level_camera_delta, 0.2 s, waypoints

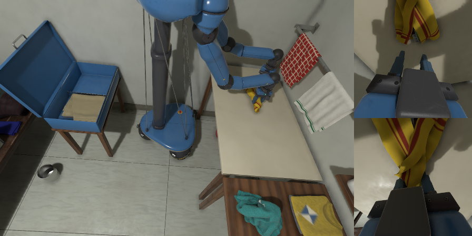R 672 907 830, 0 100 0, 100 0 -4, 39. L 721 850 985, 1 100 -5, -82 4 57, 44. Base. Camera 1215, 8 81 58, 99 -10 0

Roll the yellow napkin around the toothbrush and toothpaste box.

R500502500500500501493 L512509489506513500500 B500500500
